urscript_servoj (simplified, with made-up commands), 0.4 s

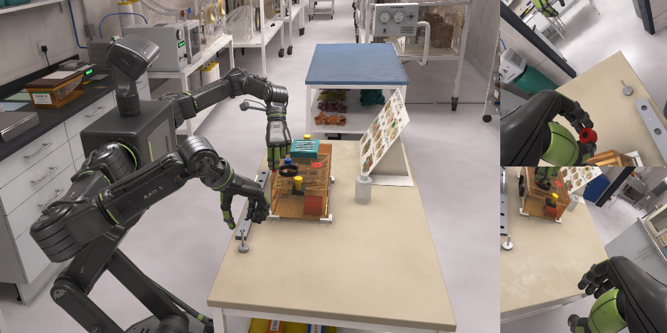R joints 111 79 -87 109 113 -76 -17, 412 -310 1112, -1 0 -100, 65 76 0, 38, tips 15 20 124, 21 74 125, 4 73 125, -12 74 122, -28 76 109. L joints 103 56 -93 112 115 -60 -26, 416 133 1039, 0 -1 -100, -20 98 0, 16, tips 15 -30 124, 24 -61 125, 6 -61 125, -10 -43 56, -22 -42 51. Torso joints 410. Base. Camera 625 -1154 1665, -20 88 -44, 98 19 -5
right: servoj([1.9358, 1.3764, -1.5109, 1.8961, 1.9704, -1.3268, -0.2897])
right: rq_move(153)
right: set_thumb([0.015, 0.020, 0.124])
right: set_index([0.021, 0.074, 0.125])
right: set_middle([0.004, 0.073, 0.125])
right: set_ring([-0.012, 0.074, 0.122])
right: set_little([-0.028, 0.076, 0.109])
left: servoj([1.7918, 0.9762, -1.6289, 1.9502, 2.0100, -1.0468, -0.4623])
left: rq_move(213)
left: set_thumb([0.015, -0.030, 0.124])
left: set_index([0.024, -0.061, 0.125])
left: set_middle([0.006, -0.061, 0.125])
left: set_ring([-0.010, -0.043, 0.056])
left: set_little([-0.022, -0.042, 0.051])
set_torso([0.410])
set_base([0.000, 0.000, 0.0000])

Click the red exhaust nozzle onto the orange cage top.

right: servoj([1.9383, 1.3741, -1.5092, 1.8934, 1.9716, -1.3306, -0.2884])
right: set_middle([0.004, 0.074, 0.126])
right: set_little([-0.027, 0.075, 0.110])
left: servoj([1.8951, 1.0373, -1.7066, 1.7746, 1.8276, -1.0412, -0.1104])
left: rq_move(252)
left: set_thumb([0.017, -0.046, 0.119])
left: set_index([0.022, -0.052, 0.123])
left: set_middle([0.005, -0.054, 0.122])
left: set_ring([-0.010, -0.042, 0.056])
left: set_little([-0.021, -0.041, 0.051])
set_torso([0.409])
set_base([0.000, 0.000, -0.0001])
